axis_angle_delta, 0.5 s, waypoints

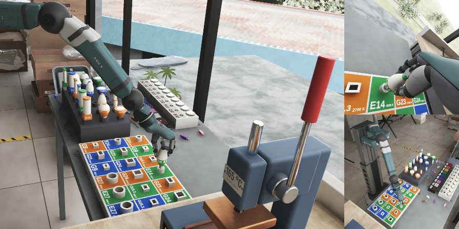R 683 -357 115, 3 0 -100, 84 -54 2, 14, tips 7 26 125, 24 65 126, 6 45 69. Base. Camera 188 -1330 787, 42 80 -42, 90 -43 10

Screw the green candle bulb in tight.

position: 0.0 0.0 0.1; gripper: 1.8; thumb: 1.1 -0.4 -0.1; index: -1.0 0.5 0.0; middle: 0.0 0.0 0.0
base: 0.0 0.0 0.0
